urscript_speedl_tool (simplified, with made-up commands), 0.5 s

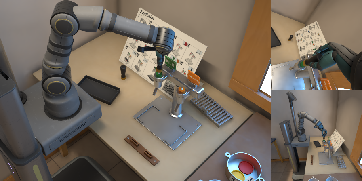R 103 861 960, 0 100 0, 17 0 99, 19, tips 13 23 104, 20 54 105, 5 54 106. Base. Camera 1198, 1 73 68, 100 -1 0

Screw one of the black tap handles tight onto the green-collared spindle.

speedl(in_tool([0.000, 0.000, 0.018, 0.00, 0.00, 0.00]), a=5)
rq_move(241)
set_thumb([0.003, 0.001, 0.002])
set_index([0.000, 0.000, 0.000])
set_middle([0.000, 0.000, 0.000])
set_base([0.000, 0.000, 0.000])
